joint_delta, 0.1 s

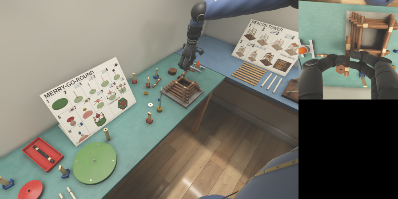R joints 114 35 -120 95 -73 17 45, 831 -244 131, 1 -1 -100, -23 97 -1, 7, tips 0 -17 159, 15 12 160, -15 12 160. Torso joints 568. Base. Camera 206 468 783, 57 -39 -72, -55 -84 1

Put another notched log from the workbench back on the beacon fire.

R501508514560501491553493t500506497i500495498m500495498 B500500500
